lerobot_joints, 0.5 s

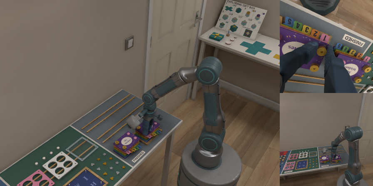R joints 6 7 132 12 41 -1, 404 -6 881, 4 13 -99, 25 96 14, 22. Torso joints 58. Base. Camera 90 1227 2148, 22 -76 -61, -95 -31 4
{"j1.pos": 6.2, "j2.pos": 6.9, "j3.pos": 131.7, "j4.pos": 12.1, "j5.pos": 40.5, "j6.pos": -0.7, "grip.pos": 24, "t1.pos": 58.3, "forward.pos": 0.0, "left.pos": 0.0, "turn_left.pos": 0.0}

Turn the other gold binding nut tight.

{"j1.pos": 3.3, "j2.pos": 4.5, "j3.pos": 134.9, "j4.pos": 3.3, "j5.pos": 32.2, "j6.pos": 73.3, "grip.pos": 23, "t1.pos": 58.3, "forward.pos": 0.0, "left.pos": -0.3, "turn_left.pos": 0.0}
